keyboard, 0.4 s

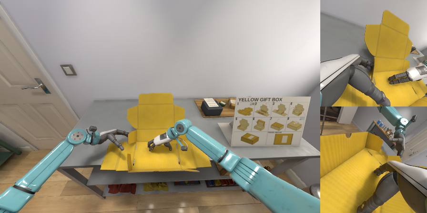R 0 588 325, -3 100 3, -100 -3 1, 96, tips 15 -13 122, 21 106 124, 4 107 125. L -186 517 330, 87 44 -23, -5 -39 -92, 96, tips 15 12 123, 21 -107 123, 4 -106 126. Base. Camera 603, 0 63 77, 100 0 0

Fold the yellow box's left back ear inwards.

R> x7 middle 0 -1 1 L> d66 f15 w3 i5 q7 j5 x1 index 0 1 0
